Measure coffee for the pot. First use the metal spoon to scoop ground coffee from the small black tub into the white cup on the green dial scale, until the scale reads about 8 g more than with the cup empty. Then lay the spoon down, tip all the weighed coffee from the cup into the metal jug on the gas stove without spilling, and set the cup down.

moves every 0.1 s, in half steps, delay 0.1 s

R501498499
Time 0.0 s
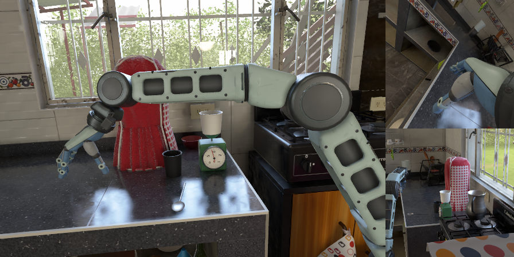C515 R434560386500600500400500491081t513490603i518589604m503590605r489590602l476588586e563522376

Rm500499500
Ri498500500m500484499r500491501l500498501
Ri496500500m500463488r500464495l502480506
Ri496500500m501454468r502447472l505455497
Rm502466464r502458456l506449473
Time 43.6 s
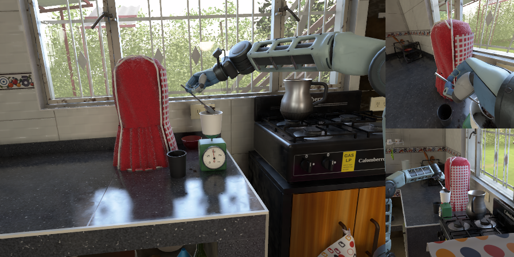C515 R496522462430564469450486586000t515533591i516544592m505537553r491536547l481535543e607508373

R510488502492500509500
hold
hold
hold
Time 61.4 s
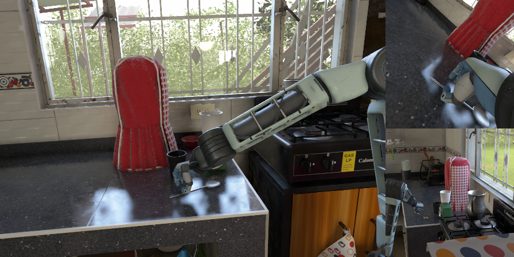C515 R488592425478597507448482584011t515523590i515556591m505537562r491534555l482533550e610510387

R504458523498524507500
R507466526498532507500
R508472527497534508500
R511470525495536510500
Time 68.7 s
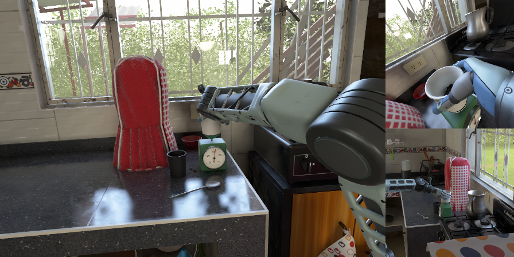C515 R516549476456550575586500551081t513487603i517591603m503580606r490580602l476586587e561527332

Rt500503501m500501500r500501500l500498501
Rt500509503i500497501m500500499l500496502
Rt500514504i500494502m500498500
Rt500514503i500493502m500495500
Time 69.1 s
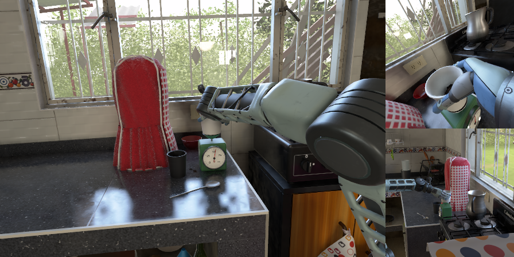C515 R516549476456550575586500551081t513491604i517590604m503581605r490580602l476582589e561527332

Rm500493500
Ri500493502m500491500r500499500l501498501
hold
Ri500495502
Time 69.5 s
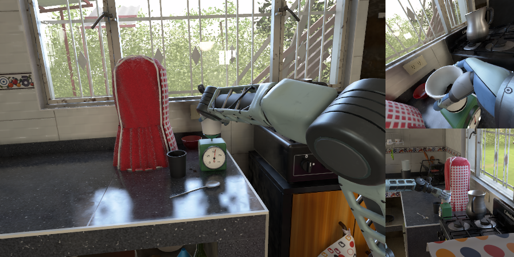C515 R516549476456550575586500551078t513493604i517587604m503580605r490580602l477581589e561527332

hold
hold
hold
Rt500512503m500495500
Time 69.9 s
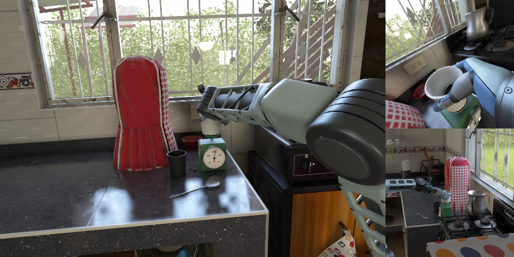C515 R516549476456550575586500551080t513492604i517589604m503579606r490580602l477580590e561527332

hold
hold
hold
hold
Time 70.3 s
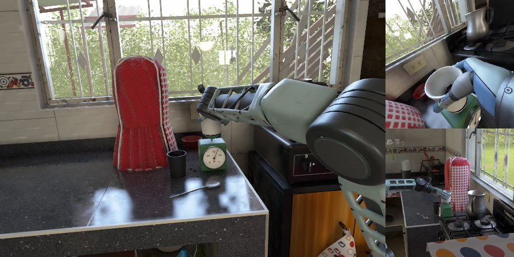C515 R516549476456550575586500551081t512490604i517589604m503579606r490580602l477580590e561527332

hold
hold
hold
hold
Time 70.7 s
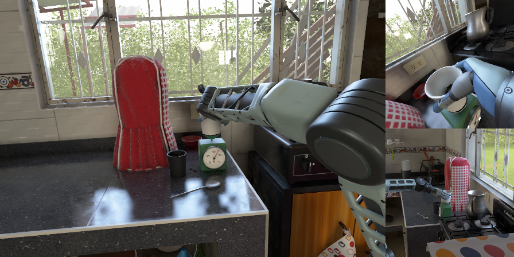C515 R516549476456550575586500551081t512490604i517589604m503579606r490580602l477580590e561527332

hold
R503492500
R503486500
R504474499
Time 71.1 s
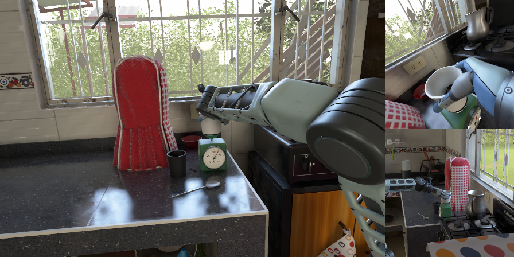C515 R516548476456550575586500551081t512491604i517589604m503579606r490580602l477580590e561526332

R507462499
R518450505500502500500
R529440512500504500500
R543430518500506500500e531478523
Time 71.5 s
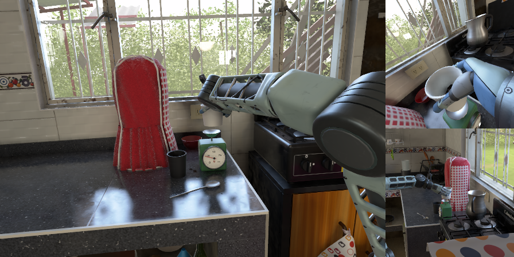C515 R520538477457550575587500550081t512491604i517589604m503579606r490580602l477580590e565523335

R555426523500508500500e534476526
R565428528500508500500e532478527
R571430528500510500500e530480527
R578432530501510501500e531482529
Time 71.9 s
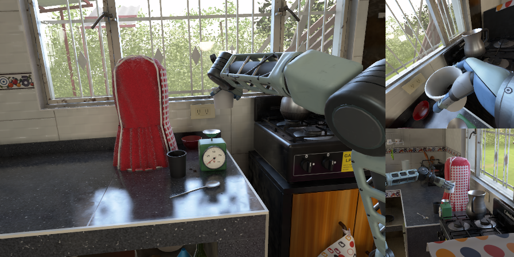C515 R533523483462550578590500544081t512491604i517589604m503579606r490580602l477580590e572518341

R575438530503510500500e528484528
R572444529500510500500e523486528
R558456523500508500500e517490525
R544468517
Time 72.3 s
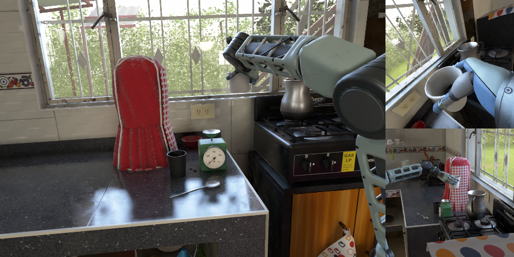C515 R548511489467550580593500538081t512491604i517589604m503579606r490580602l477580590e578515347

R529480509500504500500
R514490504i500495502
hold
hold
